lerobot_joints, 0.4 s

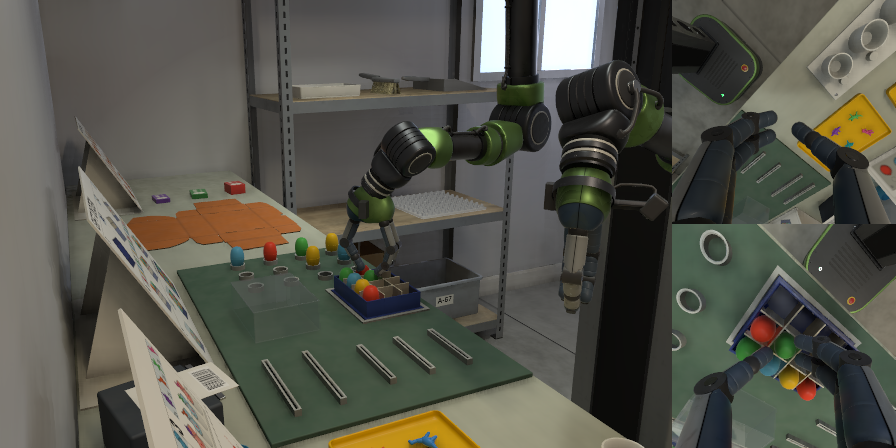R joints -18 -13 108 -36 -77 -114, 415 -181 873, 0 0 -100, -70 71 0, 23, tips 0 -21 145, 12 19 146, -12 19 147. L joints 6 -19 131 -21 -78 -148, 379 290 981, 0 0 -100, 77 64 0, 16, tips 0 17 146, 12 -16 146, -12 -16 146. Torso joints 736. Base. Camera 905 803 1266, -38 -88 -27, -92 40 -2
{"right_j1.pos": -17.6, "right_j2.pos": -12.8, "right_j3.pos": 107.8, "right_j4.pos": -36.0, "right_j5.pos": -77.1, "right_j6.pos": -114.2, "right_grip.pos": 18, "right_thumb_x.pos": 0.0, "right_thumb_y.pos": -20.6, "right_thumb_z.pos": 145.0, "right_index_x.pos": 11.5, "right_index_y.pos": 19.5, "right_index_z.pos": 146.5, "right_middle_x.pos": -11.5, "right_middle_y.pos": 18.9, "right_middle_z.pos": 146.9, "left_j1.pos": 5.8, "left_j2.pos": -19.1, "left_j3.pos": 131.1, "left_j4.pos": -21.3, "left_j5.pos": -78.0, "left_j6.pos": -147.9, "left_grip.pos": 12, "left_thumb_x.pos": 0.0, "left_thumb_y.pos": 17.1, "left_thumb_z.pos": 145.6, "left_index_x.pos": 11.5, "left_index_y.pos": -15.7, "left_index_z.pos": 146.4, "left_middle_x.pos": -11.5, "left_middle_y.pos": -15.7, "left_middle_z.pos": 146.4, "t1.pos": 736.3, "forward.pos": 0.0, "left.pos": 0.0, "turn_left.pos": 0.0}

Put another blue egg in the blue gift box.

{"right_j1.pos": -2.9, "right_j2.pos": -16.1, "right_j3.pos": 114.5, "right_j4.pos": -32.6, "right_j5.pos": -75.2, "right_j6.pos": -123.7, "right_grip.pos": 27, "right_thumb_x.pos": 0.0, "right_thumb_y.pos": -25.7, "right_thumb_z.pos": 145.4, "right_index_x.pos": 11.5, "right_index_y.pos": 24.7, "right_index_z.pos": 146.8, "right_middle_x.pos": -11.5, "right_middle_y.pos": 25.4, "right_middle_z.pos": 147.2, "left_j1.pos": 5.8, "left_j2.pos": -19.1, "left_j3.pos": 131.2, "left_j4.pos": -21.3, "left_j5.pos": -78.0, "left_j6.pos": -147.9, "left_grip.pos": 12, "left_thumb_x.pos": 0.0, "left_thumb_y.pos": 17.1, "left_thumb_z.pos": 145.7, "left_index_x.pos": 11.5, "left_index_y.pos": -15.8, "left_index_z.pos": 146.3, "left_middle_x.pos": -11.5, "left_middle_y.pos": -15.8, "left_middle_z.pos": 146.3, "t1.pos": 736.3, "forward.pos": 0.0, "left.pos": 0.1, "turn_left.pos": 0.0}
